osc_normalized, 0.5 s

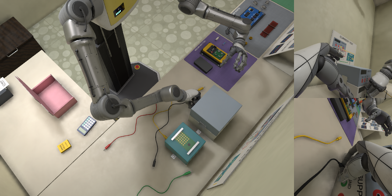R 608 -80 33, 47 -9 -88, 20 98 0, 0, tips 19 43 122, 19 66 123, 7 49 68, -11 47 60. L 651 156 167, -10 -95 -30, -68 29 -67, 104, tips 9 10 133, 25 -112 135, 6 -113 135, -11 -113 131. Camera 758 -590 1234, -30 30 -91, 81 59 -7

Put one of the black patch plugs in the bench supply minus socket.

[0.021, 0.002, -0.002, 0.000, 0.000, 0.000, 1.00, 0.007, 0.042, -0.028, 0.011, -0.038, -0.025, 0.000, 0.000, 0.000, 0.000, 0.000, 0.000, 0.001, 0.003, -0.001, 0.000, 0.000, 0.000, -1.00, 0.000, 0.000, 0.000, 0.000, 0.000, 0.000, 0.000, 0.000, 0.000, 0.000, 0.000, 0.000]
